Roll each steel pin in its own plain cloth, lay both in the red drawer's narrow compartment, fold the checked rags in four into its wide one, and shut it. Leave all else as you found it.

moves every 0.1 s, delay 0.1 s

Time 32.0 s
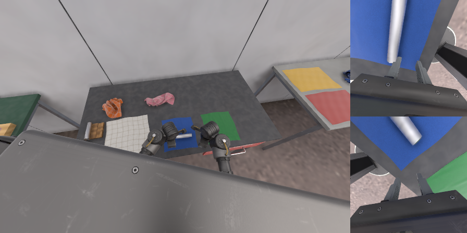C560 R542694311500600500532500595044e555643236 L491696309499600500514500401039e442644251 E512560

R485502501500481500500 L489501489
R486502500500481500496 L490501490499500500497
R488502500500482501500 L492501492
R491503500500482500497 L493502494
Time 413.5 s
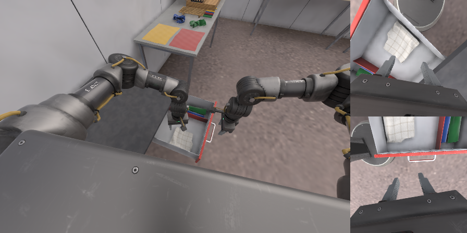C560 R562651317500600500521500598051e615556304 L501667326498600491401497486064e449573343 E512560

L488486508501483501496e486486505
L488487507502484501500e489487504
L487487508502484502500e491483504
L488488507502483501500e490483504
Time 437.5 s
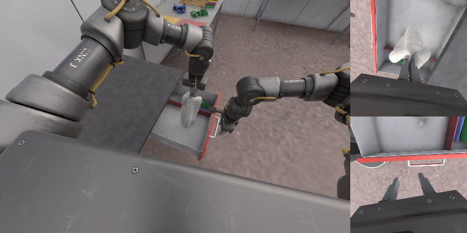C560 R562652317500600500521500598051e615555304 L523630357503600505407500537004e467535341 E512560

L492514480502500499500
L491514478e492505503
L491515477
L491515478501500500500
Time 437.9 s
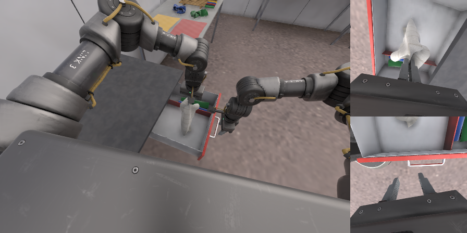C560 R562651317500600500521500598051e615555304 L520635349504600507407501537004e463537342 E512560

L491516477
L491516477500500500500
L491517476
L490517476
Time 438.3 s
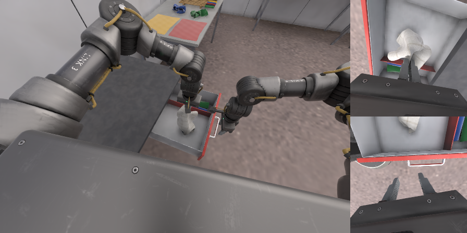C560 R562651317500600500521500598051e615555305 L516642340504600508407501537004e462542343 E512560

L490517476
L493511484
hold
hold
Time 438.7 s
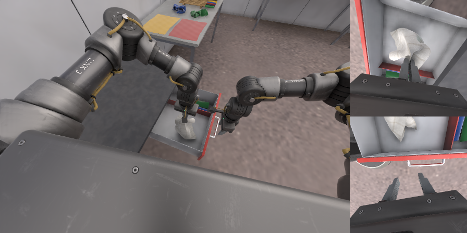C560 R562651317500600500521500598051e615555305 L514646334504600508407501537004e462545344 E512560

L500500500
hold
hold
hold
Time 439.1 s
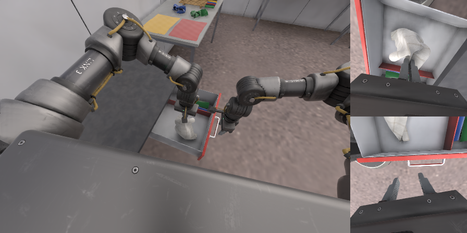C560 R562651317500600500521500598051e615555304 L514646334504600508407501537004e461545344 E512560

hold
hold
hold
hold
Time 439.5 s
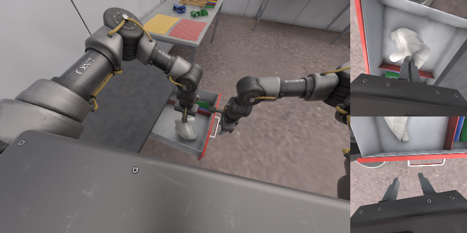C560 R562651317500600500521500598051e615555304 L514646334504600508407501537004e461545344 E512560

hold
hold
hold
hold
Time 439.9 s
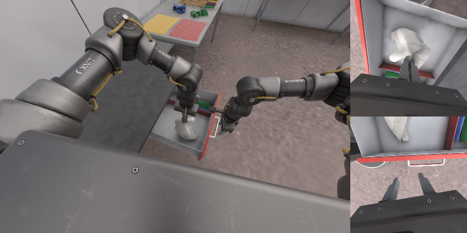C560 R562651317500600500521500598051e615555305 L514646334504600508407501537004e462545344 E512560

hold
hold
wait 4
L500486501499500501500
L501472503497500501500
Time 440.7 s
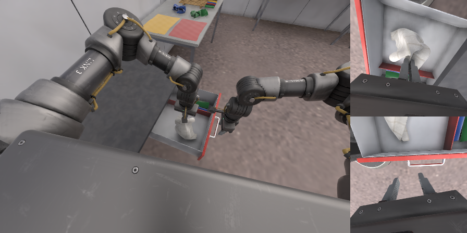C560 R562651317500600500521500598051e615555304 L514645334503600507407500537004e461544344 E512560

L501461504496500501500e494470499
L499461503496500502500e494468498
L499461501496500502500
L499461500496500502500
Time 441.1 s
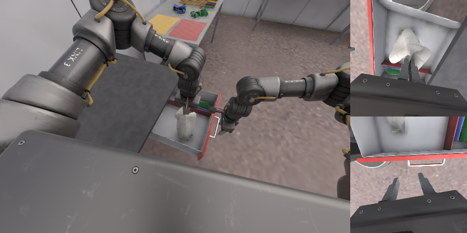C560 R562651317500600500521500598051e615555305 L514630335502600503407500537004e459533343 E512560

L497459499495500502500
L496459499494500502500
L495458497493500503500
L494457496493500503500
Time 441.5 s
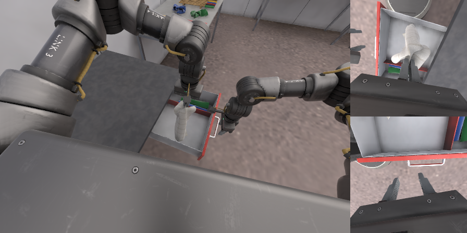C560 R562651317500600500521500598051e615555305 L512614335499600495407501537004e456523341 E512560

L493456495493500503500e493467490
L492459494493500502500e493462487
L494472496e497471489
L497488498498500501500
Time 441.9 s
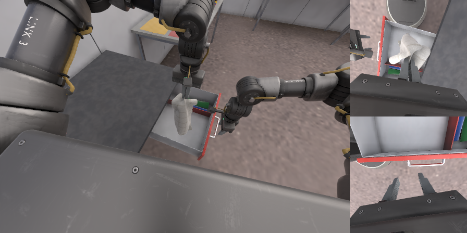C560 R562652317500600500521500598051e615555305 L510600333496599488407501537004e453510337 E512560

hold
hold
hold
hold
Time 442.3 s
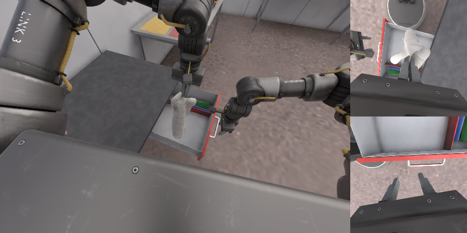C560 R562652316500600500521500598051e615555304 L509599333495599487407501537004e454510337 E512560

hold
hold
hold
hold
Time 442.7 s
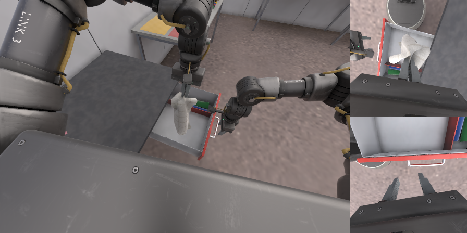C560 R562652317500600500521500598051e615555305 L509599333495599487407501537004e454510337 E512560

R500496500 L500496499
R500489500e500491500 L500489499e500490499
R500480500e500482500 L500480500e500481499
R499473499e500475500 L500473500e500475499
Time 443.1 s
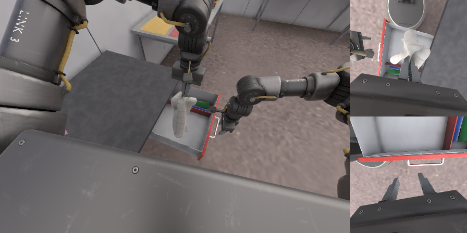C560 R562650317500600500521500598051e615555304 L510598333495599487407501537004e453509336 E512560

R499473499e500475500 L500473499e500475499
R500476499e499477500 L500475499e500476500
R501478500e499477500 L499477500e500477500
R500478500e499478500 L500478500e500478501
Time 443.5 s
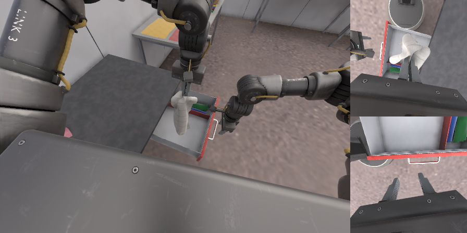C560 R562650317500600500521500598051e615554305 L510597332495599487407501537004e453508336 E512560

R500477500e499477500 L500477500e500477500
R500477500e499478500 L500477500e500477500
R500478500e499478500 L499478500e500478500
R500483500e499482500 L500483500e501481502
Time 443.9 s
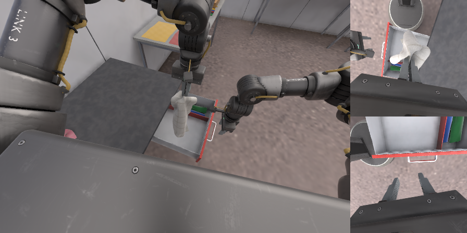C560 R562650317500600500521500598051e615554305 L510597333495599487407501537004e453508336 E512560

R500490500 L500491500e501488502
hold
R500500500 L500500500
hold
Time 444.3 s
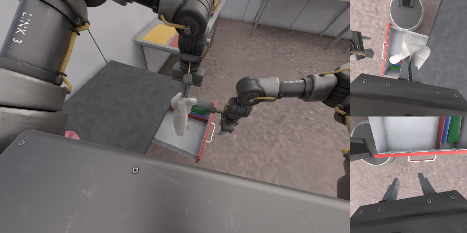C560 R562652317500600500521500598051e615556304 L510600333495599487407501537004e454510337 E512560

hold
hold
hold
hold
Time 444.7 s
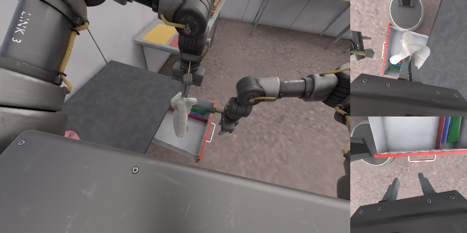C560 R562652317500600500521500598051e615556305 L510599333495599487407501537004e454510337 E512560

hold
B500500501
B500500506
B500500514
